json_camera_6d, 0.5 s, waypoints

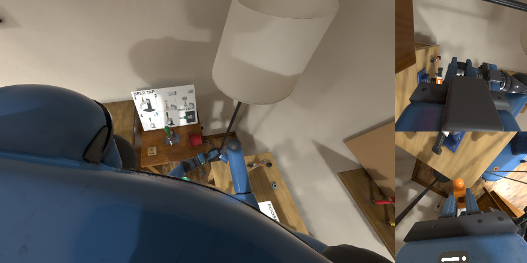R 176 176 849, 0 48 87, -57 71 -40, 23. L 120 143 872, 91 -37 21, 0 -48 -87, 21. Base. Camera 996, 0 -49 -87
{"right": {"position": [0.176, 0.176, 0.849], "rotation": [0.818, 0.504, -0.276, -0.575, 0.715, -0.398], "gripper": 0.023}, "left": {"position": [0.120, 0.143, 0.872], "rotation": [-0.421, -0.794, 0.439, 0.003, -0.485, -0.875], "gripper": 0.021}, "base": [0.000, 0.000, 0.000]}

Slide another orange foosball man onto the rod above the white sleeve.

{"right": {"position": [0.176, 0.176, 0.849], "rotation": [0.818, 0.504, -0.276, -0.575, 0.715, -0.398], "gripper": 0.038}, "left": {"position": [0.120, 0.143, 0.872], "rotation": [-0.421, -0.794, 0.438, 0.004, -0.485, -0.875], "gripper": 0.000}, "base": [0.000, 0.000, 0.000]}
